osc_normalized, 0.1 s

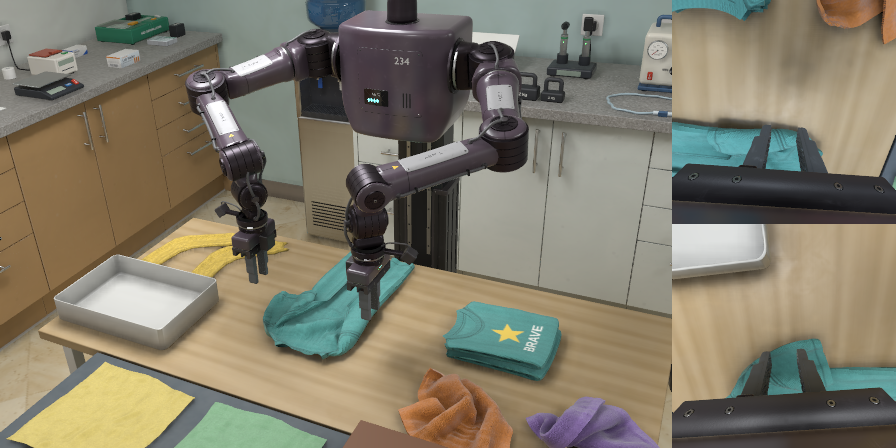R 502 -178 98, 1 0 -100, -100 1 -1, 30. L 544 123 108, 1 0 -100, 100 -1 1, 31. Base. Camera 1670 667 985, -77 -42 -47, -45 89 -5

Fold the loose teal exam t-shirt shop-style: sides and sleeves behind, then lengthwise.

[-0.005, -0.003, -0.002, 0.000, 0.000, 0.000, 0.45, 0.000, 0.000, 0.000, 0.000, 0.000, 0.000, 0.45, 0.000, 0.000, 0.000]
